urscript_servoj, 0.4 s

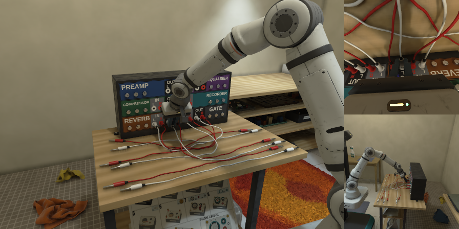R joints -27 24 101 -30 26 47, 668 245 59, 53 4 -84, -7 100 0, 11. Torso joints 300. Base. Camera -156 487 422, 90 -27 -35, -29 -96 -1
servoj([-0.4706, 0.4188, 1.7657, -0.5167, 0.4594, 0.8133])
rq_move(229)
set_torso([0.300])
set_base([0.000, 0.000, 0.0000])

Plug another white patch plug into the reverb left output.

servoj([-0.4539, 0.4615, 1.6983, -0.4872, 0.4753, 0.7704])
rq_move(255)
